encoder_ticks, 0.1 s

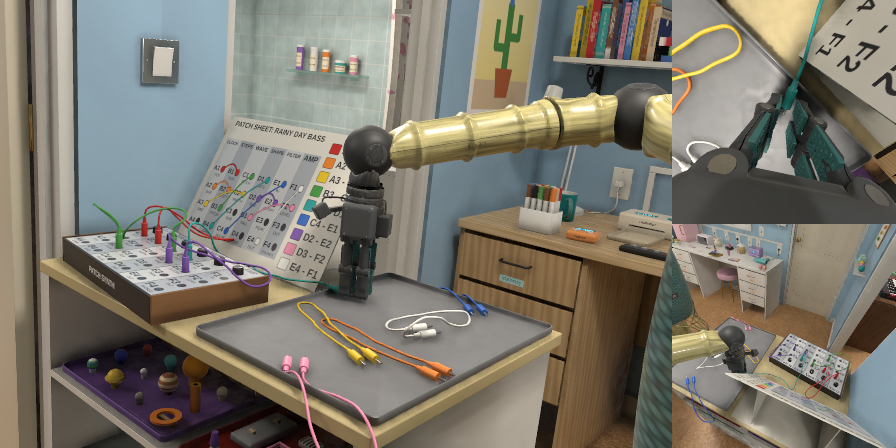R joints 103 41 72 103 98 78 -150, 748 -140 849, 1 1 -100, 50 -87 0, 18. Torso joints 536. Base. Camera -20 678 1217, 69 -68 -23, -69 -72 8
3223,2510,2868,3221,3159,2937,345,18,536,0,0,2048

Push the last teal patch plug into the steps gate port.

3222,2511,2867,3222,3157,2935,346,18,536,0,0,2048
